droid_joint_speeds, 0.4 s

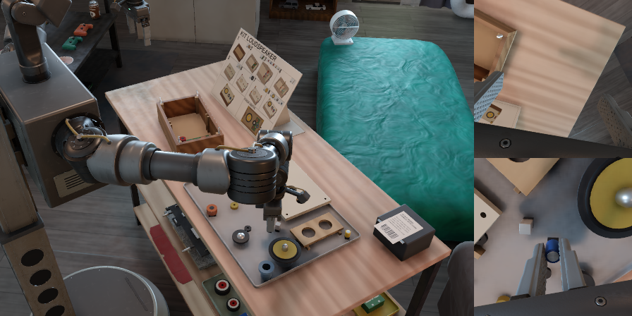R joints 106 57 -125 106 -68 3 -5, 467 -436 860, 0 0 -100, -62 -79 0, 16. L joints -39 140 44 100 -75 35 139, 504 383 1103, 0 0 -100, 0 100 0, 110. Torso joints 700. Base. Camera -167 -1147 1892, 45 62 -64, 81 -58 1

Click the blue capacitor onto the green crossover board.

[0.00, -0.16, 0.08, 0.12, -0.04, 0.01, 0.16, 1.00, 0.00, 0.00, 0.00, -0.01, 0.00, 0.00, -0.01, 0.00, 0.000, 0.000, 0.000, 0.000]
